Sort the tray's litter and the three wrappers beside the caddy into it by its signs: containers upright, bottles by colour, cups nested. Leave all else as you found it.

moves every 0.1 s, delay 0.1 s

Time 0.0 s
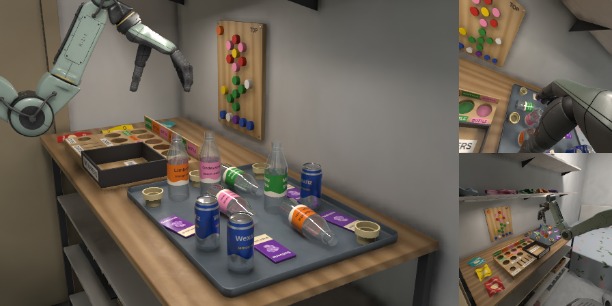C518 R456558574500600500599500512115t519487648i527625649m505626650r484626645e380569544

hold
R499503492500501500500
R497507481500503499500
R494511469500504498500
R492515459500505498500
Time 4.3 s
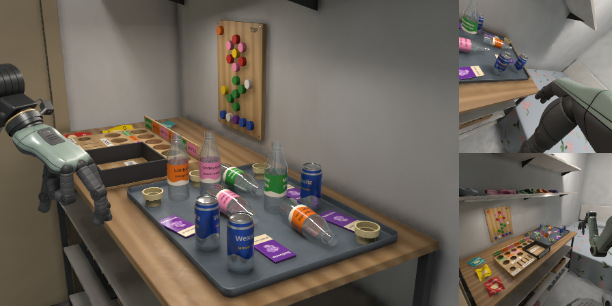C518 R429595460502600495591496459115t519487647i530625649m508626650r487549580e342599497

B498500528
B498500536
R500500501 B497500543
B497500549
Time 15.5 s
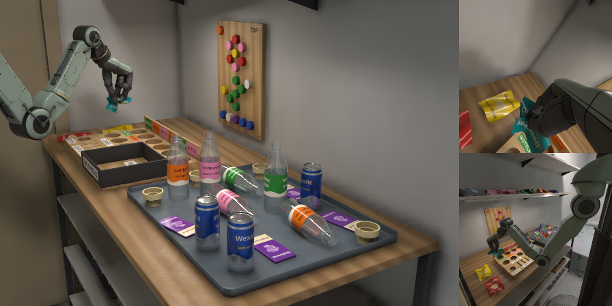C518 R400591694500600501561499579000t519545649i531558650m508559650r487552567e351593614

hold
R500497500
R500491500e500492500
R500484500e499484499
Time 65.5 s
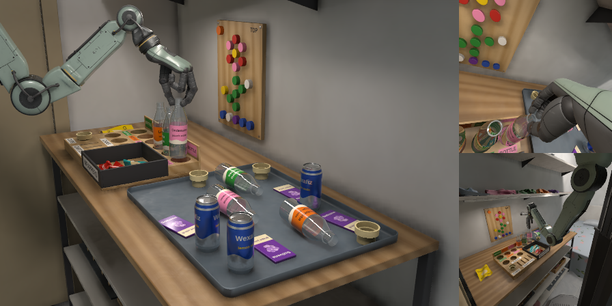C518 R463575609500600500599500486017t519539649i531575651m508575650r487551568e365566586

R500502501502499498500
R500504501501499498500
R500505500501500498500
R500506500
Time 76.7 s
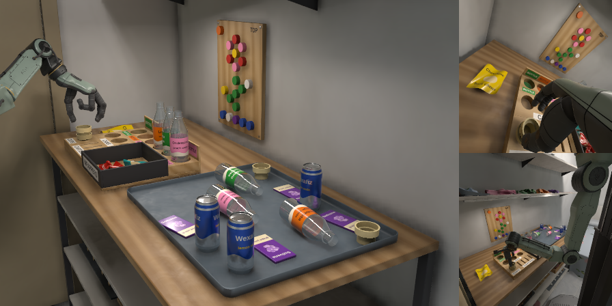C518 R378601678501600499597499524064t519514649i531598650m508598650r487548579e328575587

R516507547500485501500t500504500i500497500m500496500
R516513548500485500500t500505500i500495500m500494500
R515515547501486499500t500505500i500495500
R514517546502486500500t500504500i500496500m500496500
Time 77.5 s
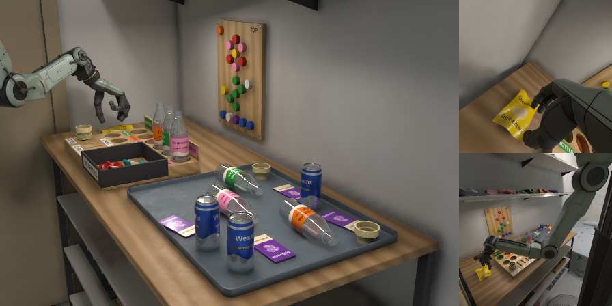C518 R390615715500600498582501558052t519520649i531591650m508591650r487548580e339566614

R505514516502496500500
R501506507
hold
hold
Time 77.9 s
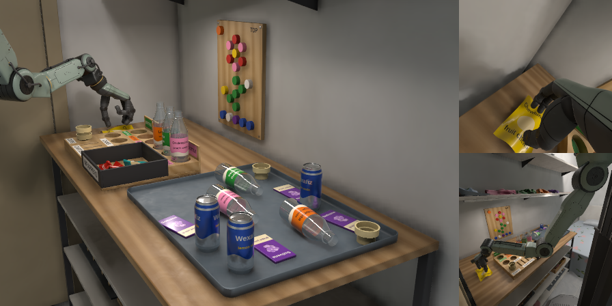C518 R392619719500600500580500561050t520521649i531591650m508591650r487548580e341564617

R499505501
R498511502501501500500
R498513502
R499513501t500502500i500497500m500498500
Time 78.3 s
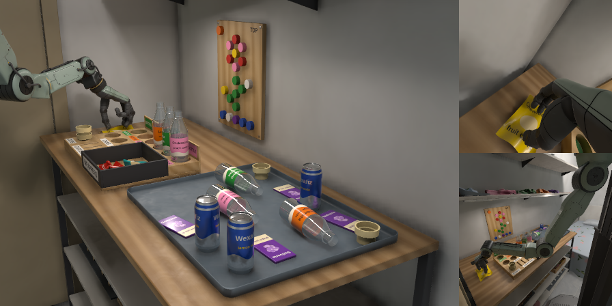C518 R391623720500600500580500560050t520521649i531591650m508590650r487548580e340564617

R500512500t500505500i500494500m500494500
R500511499i500494500
R500506500t500505500i500494500m500494500
Rt500505500i500494500m500494500
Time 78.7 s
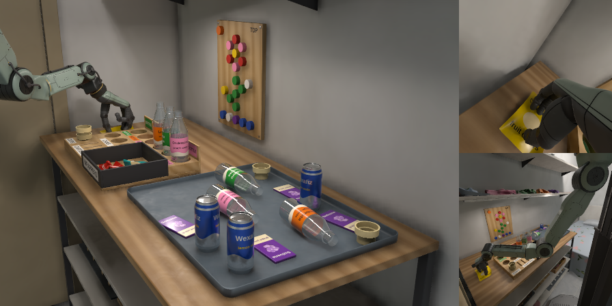C518 R391626720500600501580500560041t519524649i531583650m508584650r487548580e340564617

Rt500505500i500494500m500494500
Rt500506500i500494500m500494500
Rt500507500i500494500m500494500
Rt501508500i500494500m500494500
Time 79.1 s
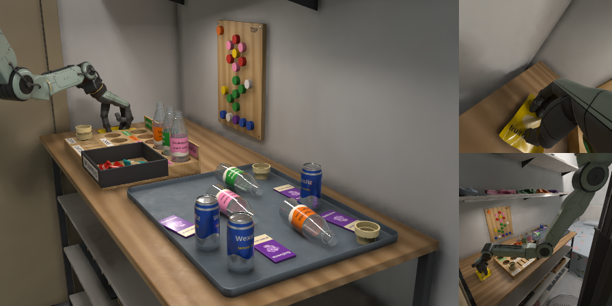C518 R391626720499600501580500560033t519525649i531577650m508577650r487548580e340564618

Rt501509499i500494499m500494499
Rt501510499i500493500m500494500
Rt500510499i500494500m500495500
Ri500495500m500495500
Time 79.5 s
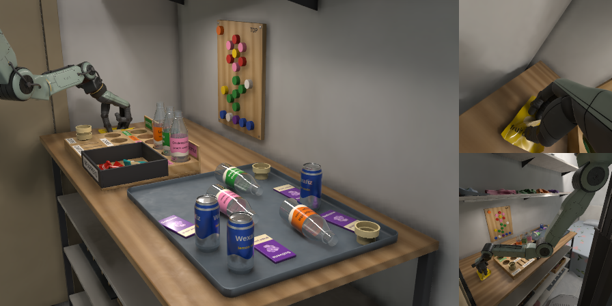C518 R391626720499600501580500560021t519530649i531569650m508571650r487548580e340564618

Rt500509499i499494499m500494499
Rt500509500i500494500m500494500
Rt500509499m500495500
Rt500509499i500495500m500495500
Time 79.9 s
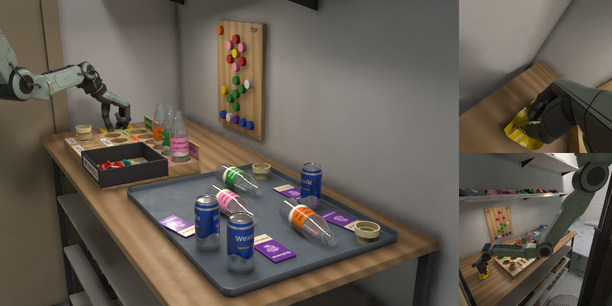C518 R391626720499600501580500560009t519535650i531563650m508564650r487548580e340564618

Rt500511499i500495499m500494500
hold
R501505499500500499500t500510499
Rt500511499m500498499
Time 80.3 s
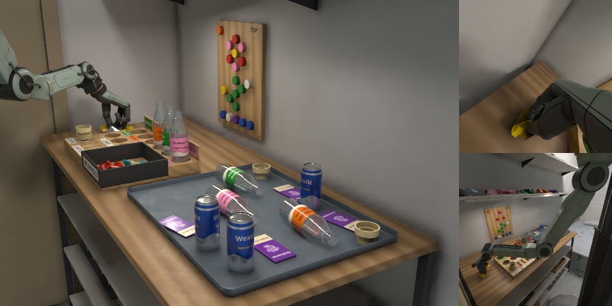C518 R391626720500600501580500560000t519541650i531558649m508559651r487548580e340564617

Rt500511499
Rt500511498
Rt500509498i499500500m500498499
R500503499t501514496i498497499m499494498r500500498
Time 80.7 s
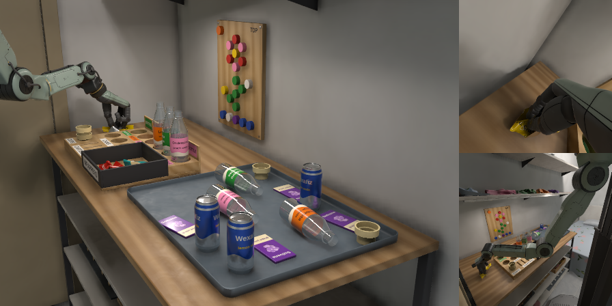C518 R391626720500600501580499560000t519545650i531559650m508560651r487548580e340564617

R500498499t502519494i498494498m499492496r500500496
R500490499t502521492i498492497m499490495
R500481500r500500496
R502475494t502521493r500500497
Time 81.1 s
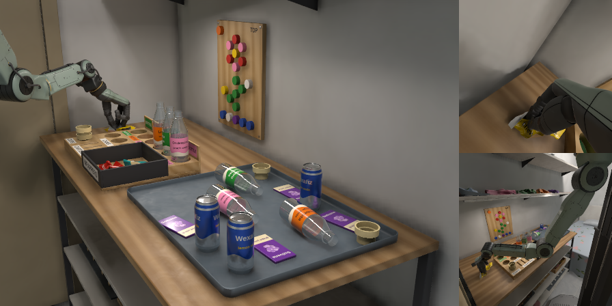C518 R391620720500600501580499560000t519545650i531558650m509559651r487549575e340564617

R505470482500499500500i497493497m498491495r500500497
R509469470r500501497
R512472460499499501500r500501497
R513477454r500501497
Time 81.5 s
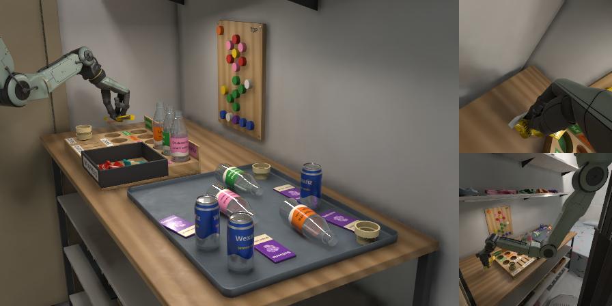C518 R395608708500600501579499561000t519546650i531559650m508560651r487549571e340568608

R513480452r500501497
R514484451498500501500
R514487450r500501498
R513489449498500500500r500502498
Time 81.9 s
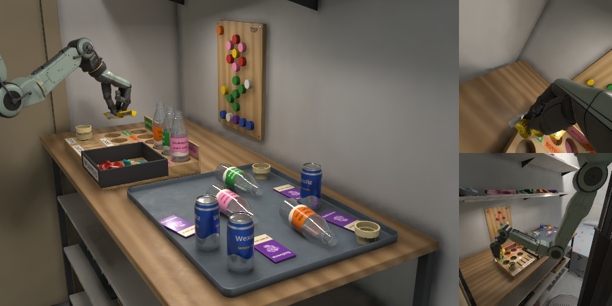C518 R400601686499600500579501561000t519546650i531559650m508560651r487550568e338572595

R513491448498500500500
R512492448497500501500
R511492447
R511493447
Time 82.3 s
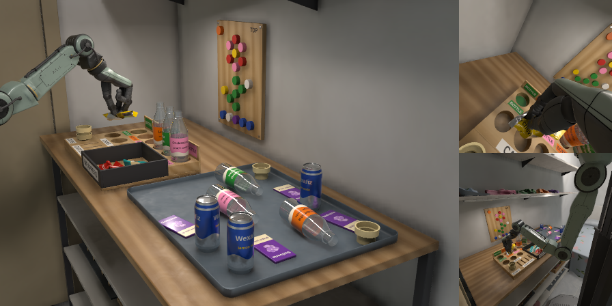C518 R406596663499600498579502561000t519546650i531559650m508560651r487552567e334575584

R511495447498500501500
R511497448
R512501448498499501500
R513506448498498501500
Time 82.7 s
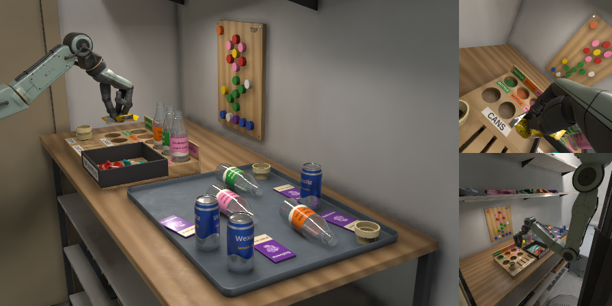C518 R410595640498600497578504562000t519546650i531559650m508560651r487552567e329576576

R514511449499498500500
R514517452500498500500
R514525455501499499500
R513530458501499499500
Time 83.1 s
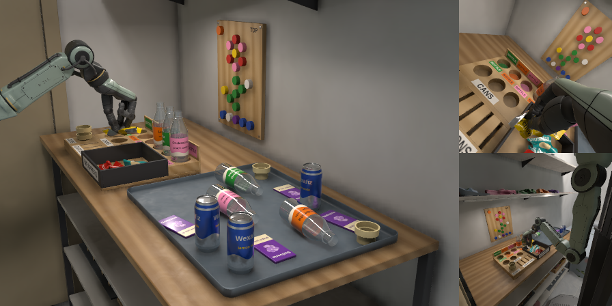C518 R417603619498600498576503564000t519546650i531559650m508560651r487552567e322576572

R512534461501499498500
R510532467501499498500
R507526475501499498500
R504518484
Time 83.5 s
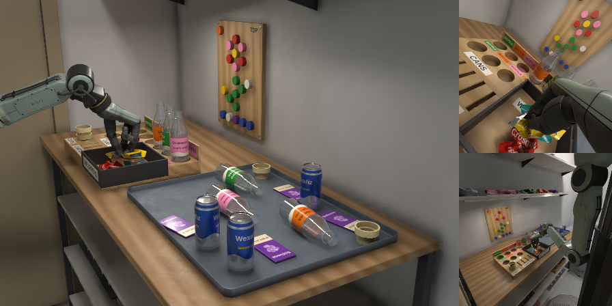C518 R421617603500600501575500566000t519546650i531559650m508560651r487552567e318576572

R502508493
hold
hold
hold
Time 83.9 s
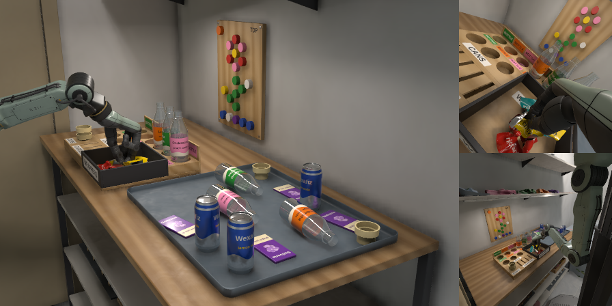C518 R422618602500600500575500566000t519546650i531559650m508560651r487552567e318576572

Rt502518494i498494498m499493496r500499501
R500499500t501505497i500505500m500505498r500498505
Rt501489499i501518502m500520501r500497510
R500499500t500481499i501519500m500519500r500499509
R500498500t500480500i500520499m500520500r500499507
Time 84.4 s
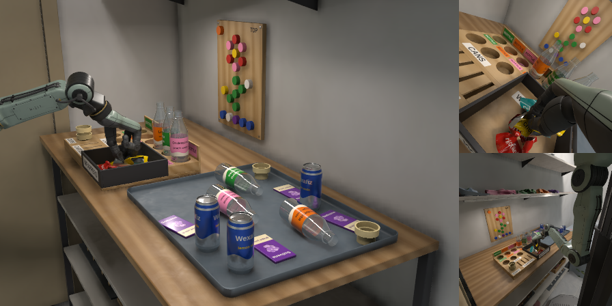C518 R422618602500600500575500566007t520543649i531568652m508571650r487549574e318576572

Rt500489500i500516499m500510499r500499504
R500499500i499508500
R500499500m500501500
hold
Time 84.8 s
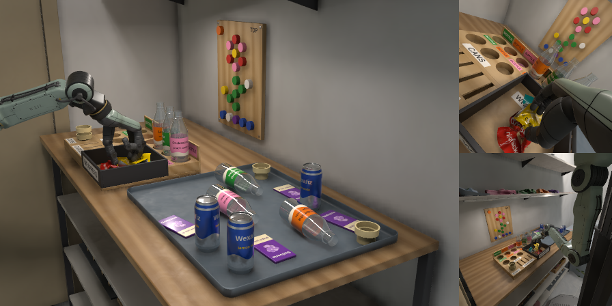C518 R422617602500600500575500566039t519528649i531586651m508585650r487548579e318576572

hold
hold
R499493500
R499486500
R500479500
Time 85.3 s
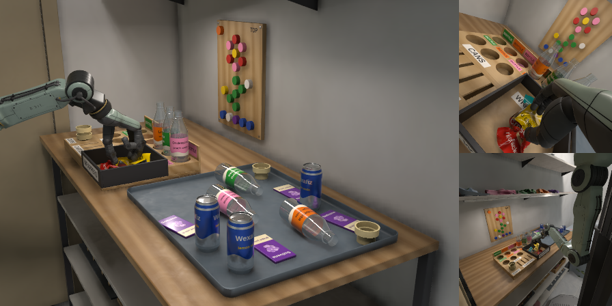C518 R422615602500600500575500566039t519527649i530585650m508585650r487548580e318576572

R500474500
R501474500
R501477500
R500487500
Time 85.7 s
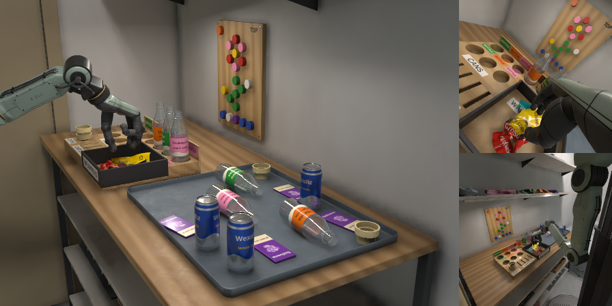C518 R422604602501600500575500566039t519527649i530585650m508585650r487548580e322576572

hold
R500500500
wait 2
Rt500496501i500505501m499495497
Rt500484502i497519502m498480484
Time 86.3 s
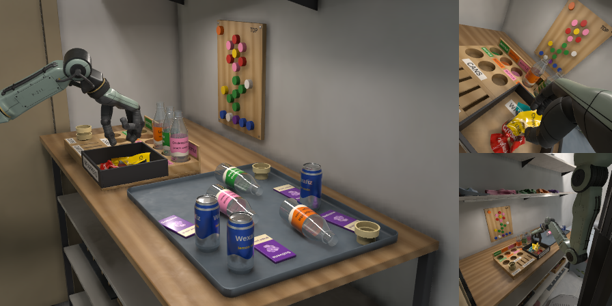C518 R422602602500600500575500566041t519525649i530588651m508582648r487548580e322576572

Rt500470501i494530501m499470463
Rt500466498i494532497m500474453
Rt500474497i493521496m501488463
Ri494509497m501498477
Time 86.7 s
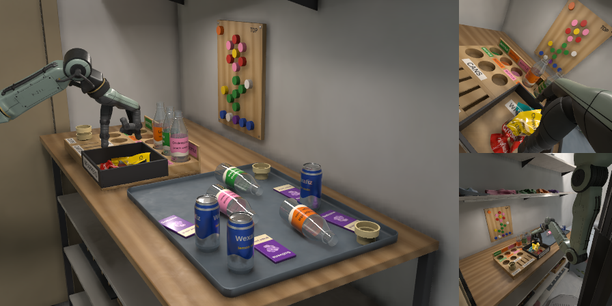C518 R422602602500600500575500566075t519492649i524619651m507552601r487548580e322576572

Ri496506498m501500489
hold
R501500498t500501500i500498500
R505501488499500501500t500505501i500495501
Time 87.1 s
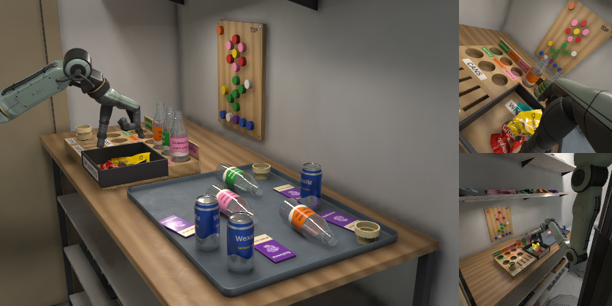C518 R422602602500600500575500566081t519487647i520623649m508552590r487548580e322576572

R511502476498500502500t500508501i500493501
R516504465498500503500t500510501i500494500
R520505456497500503500t500511500i500495498
R520505453497499503500t500511500
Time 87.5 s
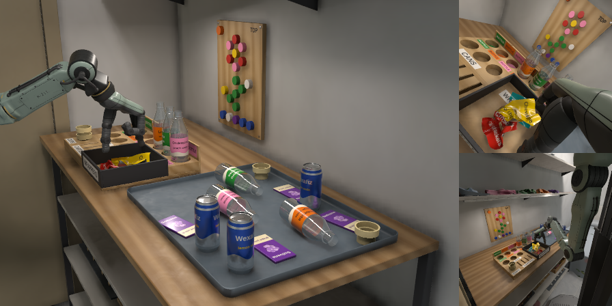C518 R428604587497600497575504566063t520499649i520610652m508552590r487548580e331576572

R520504453497499503500t500511500
R520504453497499503500t500509499i499498499
R520505453496499503500t500510493i499494500
R520505453496499503500i500490496
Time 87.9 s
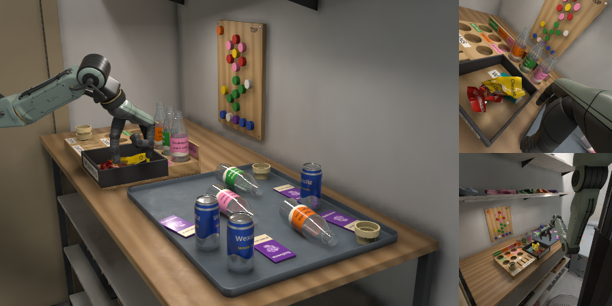C518 R438606563491599493573511567046t520514645i519605650m508552590r487548580e345574567

R520504453497499503500i501489490
R520504453497499503500t500499500i500495494
R519505453497499503500t500501498i500499498
R519505453497499502500t500505496i500498502m500500499r500500499
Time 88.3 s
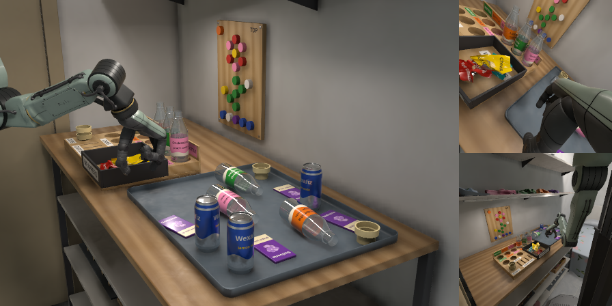C518 R447608542487599489571517568040t520515642i520597643m508552590r487548579e358569558

R520505454497499502500t500502496i500499497r500500501
R520506454497499502500t500503500i500497499r500500499
R520508454497499502500t500505500i500494498m500500497r500501497
R519512455497499501500t500499500i500501499m500500501r500500501
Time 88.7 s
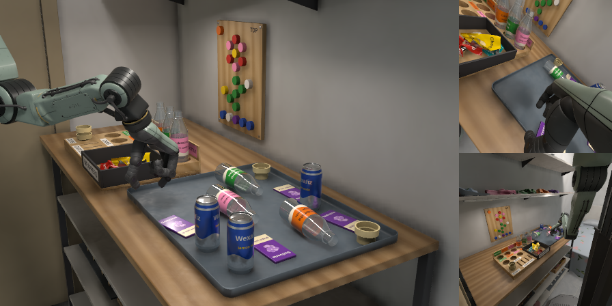C518 R456612521483597486569522569032t520521640i520592641m508552588r487549578e372560547

R517514458497499500500t500497499r500500501
R513514467498500500500
R508513478498500500500
R504508490
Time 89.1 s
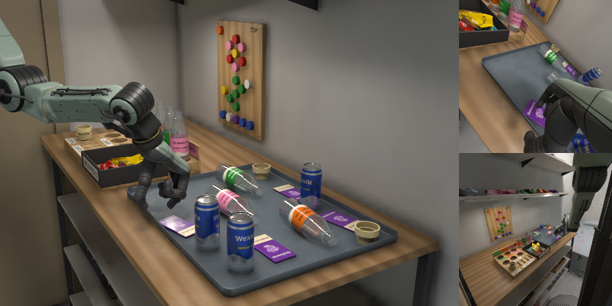C518 R460617508482597484568524569038t520517639i520596640m508552590r487548579e380552538

hold
hold
hold
R501507501
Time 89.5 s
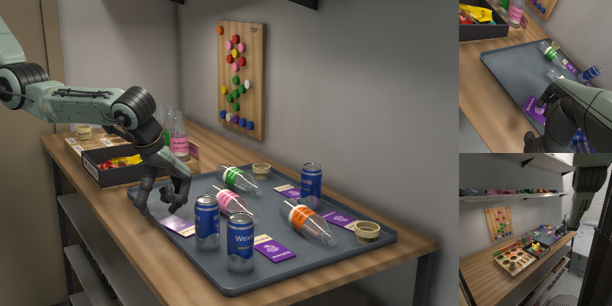C518 R461618508482597483569525569038t520517639i520596640m508552590r487548579e380552538

R501513502499499499500
R501513502
R500510501
R500508501
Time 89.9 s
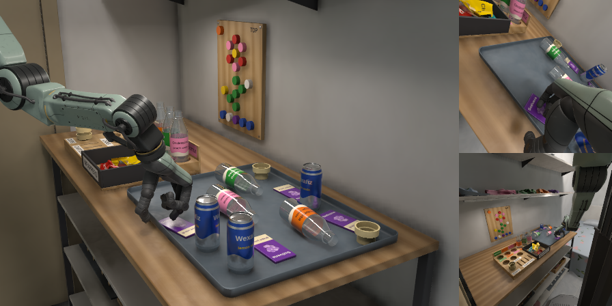C518 R461623508483597482568525569038t520517639i520596640m508552590r487548579e381552538

R500505500
hold
R500504500500500501500
R504504502i500502501
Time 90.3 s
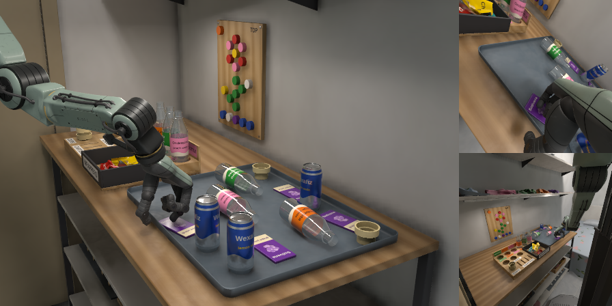C518 R462624508484597482568524569037t520517639i520593639m508552590r487548579e381551538

R508504505i499503501
R511503507i499505501
R513503508i499507502
R513502508i499508502
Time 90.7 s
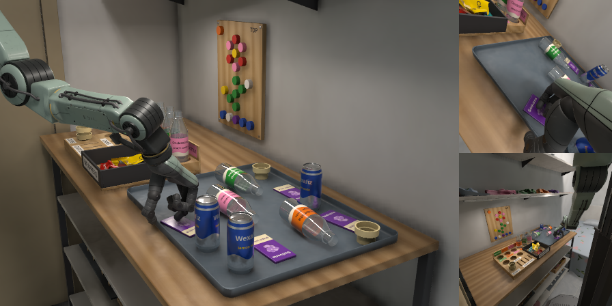C518 R466624511483597482568524569036t520516639i521591639m508552590r487548579e385548538

R512502508i498509502
R512503508i498510502
R511503508
R507503505i498510501
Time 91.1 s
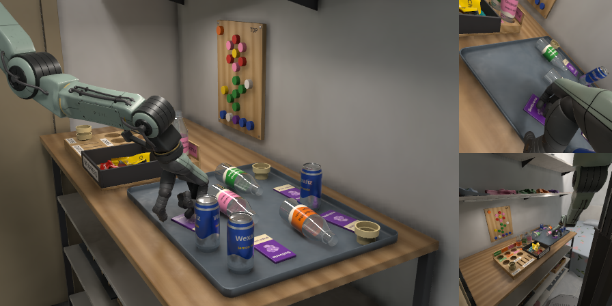C518 R471624514483597482568524569037t520516639i520592640m508552590r487548579e389544538

Ri498511501
R500496503500500499500
R500490506502500498500i499509501
R501490509504500495500i500501500
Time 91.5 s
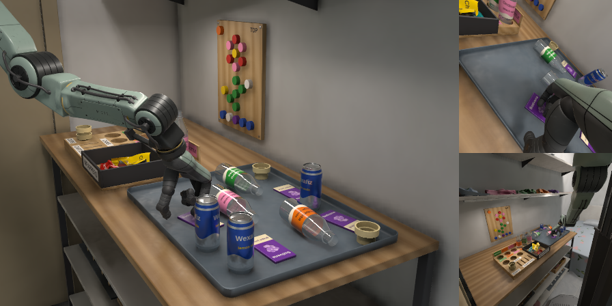C518 R472622515485598484568522570042t520517639i519603641m508552590r487548579e388546539

R501494512505500492500i501494500
R500498514505500491500i501493500
R501499513506500492500
R502500512506500493500i500497499
